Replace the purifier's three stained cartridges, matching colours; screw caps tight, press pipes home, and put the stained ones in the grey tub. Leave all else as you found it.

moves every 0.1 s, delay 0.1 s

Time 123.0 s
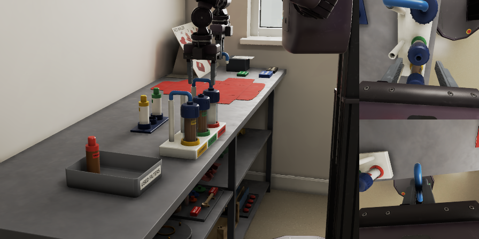C515 R539582765499600500536501593011e580495824 L518591689500600500594500465065e535489624

R503500507
hold
hold
hold
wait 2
R502499498
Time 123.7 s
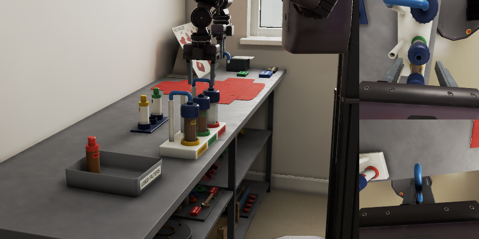C515 R539582767499600500536500593011e582496825 L518591689500600500594500465065e535489624

R503499497 L501500498
hold
hold
hold
L500506498
L500513498500499500500
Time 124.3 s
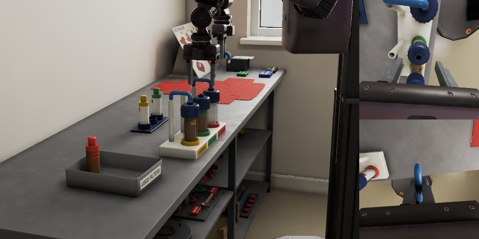C515 R540582767499600500536500593011e582496825 L518591689500600500594500465065e535489624

L500521498
L500527498
L501528498
L501525499
L501519499
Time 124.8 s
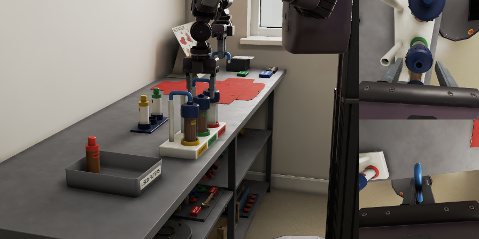C515 R540582767500600500536500593011e582496825 L517604688500600500594500466065e531497626

L501514499
L501507499
hold
hold
L501499499500500500483
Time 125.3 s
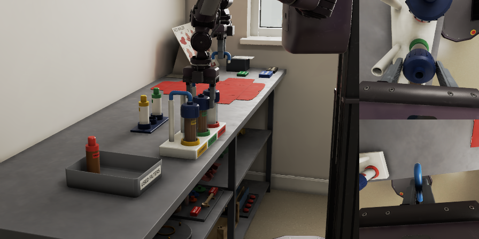C515 R540582767499600500536500593011e582496825 L517609688500600500594500466065e530499627

hold
hold
hold
hold
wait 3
L501500499500478501500
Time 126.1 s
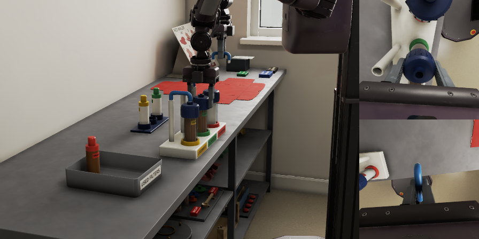C515 R540582767500600500536500593011e582496825 L517609688500600500594500466057e530499627

L501499499500457501500
L501499499500449501500
L500499499500449501500e499509495
L500499499500449501500
L500499499500449501500
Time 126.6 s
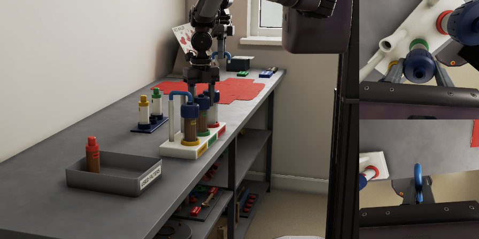C515 R540582767499600500536500593011e582496825 L518609688500600500585500552057e529505624

L499499499500449501500
L499499499500449501500
L499499499500449501500e499510499
L498499498500449500500
L498499498500449500500e500502501
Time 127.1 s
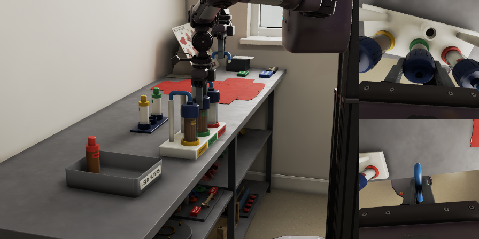C515 R540582767499600500536500593011e581495825 L518609688500600500505500600057e529512621

L498499498499450501500e499497504
L498499497499449501500
L498499497499449501500e499498503
L499499496499449500500e500495502
L499499496499449500500e500500501
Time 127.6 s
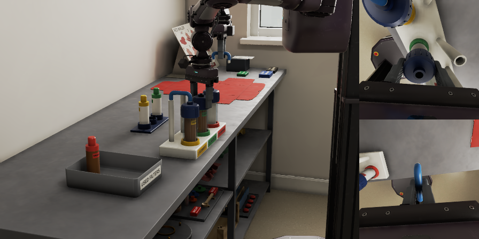C515 R540582767499600500536500593011e581496825 L518609689500600501421500561057e529511621

L499499496499449500500e500498501
Re500496499 L499499496499449500500e499499502
L500499496499449500500e499502501
L500499496499449500500e499498502
L501499496499450500500e499500503
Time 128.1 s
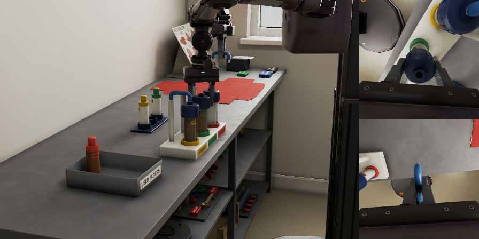C515 R540582767500600500536500593011e581495824 L517609689499600500405500469057e529511621

L501500496499450500500e499498502
L501500496500449499500e500497502
L501500496500453499510e500502501
L502500496500471499508
L502500496500490500500
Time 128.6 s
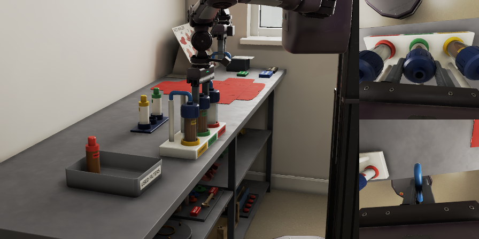C515 R540582767499600500536500593011e582495824 L517609689499600500458500409057e529512621

hold
hold
hold
hold
hold
hold
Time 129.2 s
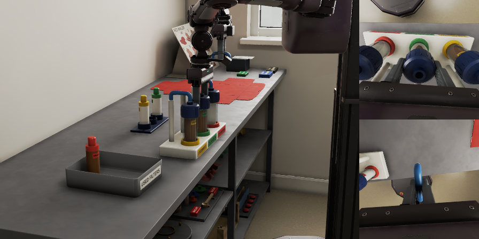C515 R540582767500600500536500593011e582495824 L517609688499600500460499408065e529512621

L501499500
L501499501500504500500
L501499500500523500500
L501500499500544500500
R501499499 L501500499500553500500e500487505
